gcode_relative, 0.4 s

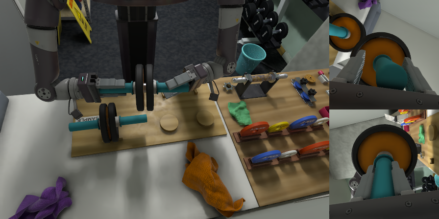R 548 -129 249, 14 99 5, -1 5 -100, 31. L 576 20 252, 29 -95 -13, 27 -5 96, 70. Base. Camera 948 -121 744, -51 19 -84, 20 98 10

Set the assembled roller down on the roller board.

T1 G91 G1 X-0.3 Y-3.7 Z0.1 A0.0 B0.0 C0.0 S0.4
T2 G91 G1 X1.6 Y12.9 Z1.3
